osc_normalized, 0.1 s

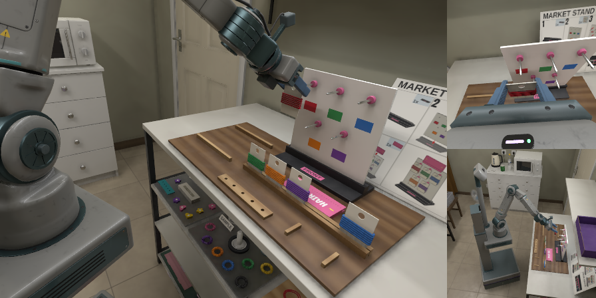R 571 -292 249, 76 -32 -57, -39 -92 -1, 58. Base. Camera -79 -477 409, 76 45 -47, 53 -85 5

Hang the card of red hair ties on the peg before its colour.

[0.024, -0.013, 0.000, 0.000, 0.000, -0.007, 0.00, 0.000, 0.000, 0.000]
